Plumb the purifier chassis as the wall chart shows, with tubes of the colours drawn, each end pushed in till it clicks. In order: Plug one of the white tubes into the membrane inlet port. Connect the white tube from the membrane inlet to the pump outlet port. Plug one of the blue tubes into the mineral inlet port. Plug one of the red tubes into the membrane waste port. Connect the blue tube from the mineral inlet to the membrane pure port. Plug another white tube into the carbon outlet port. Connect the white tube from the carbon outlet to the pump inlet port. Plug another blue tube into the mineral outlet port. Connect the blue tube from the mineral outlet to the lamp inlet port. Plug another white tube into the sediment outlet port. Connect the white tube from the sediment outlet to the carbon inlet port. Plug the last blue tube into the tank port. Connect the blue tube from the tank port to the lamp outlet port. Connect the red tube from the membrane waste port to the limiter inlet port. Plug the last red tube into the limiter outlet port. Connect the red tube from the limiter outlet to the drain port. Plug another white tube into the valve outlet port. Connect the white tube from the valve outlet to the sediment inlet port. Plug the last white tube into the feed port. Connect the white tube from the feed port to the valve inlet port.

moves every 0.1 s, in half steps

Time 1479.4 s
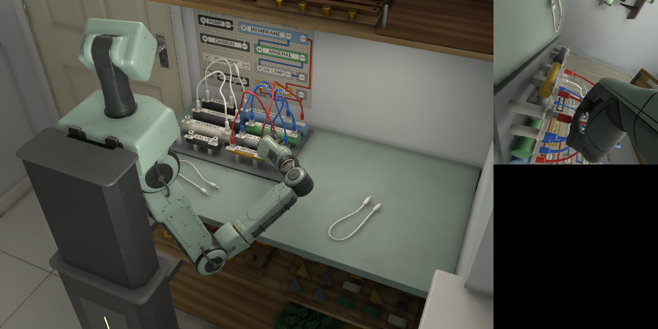C540 R514779608531521593410475536000t523547628i525564631m508554575r487552567e455798505

R501502498489496507500
R501502503480494508500
R501500503478494507500t502520488i504481487
R499502502478494509500t501516491i503484490
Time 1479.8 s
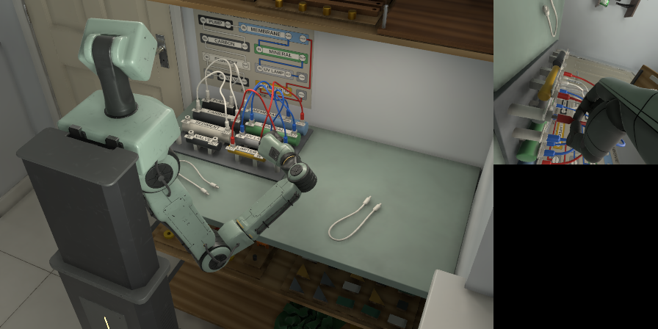C540 R514780608526533591410475535000t523547628i525564631m508554575r487552567e459797507

R498502499480494508500
R498502499488496504500t502519489i504481488
Rt502521487i504479486
Rt503523485i505477484
